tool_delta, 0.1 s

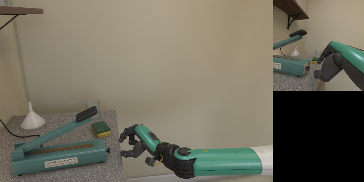R -50 473 712, -68 62 38, -14 -62 77, 16, tips 22 33 153, 23 83 154, 8 54 93. Camera 530, 0 34 94, 100 0 0

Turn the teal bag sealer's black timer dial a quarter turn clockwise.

R507498520490500494501t500500500i500500500m500500500
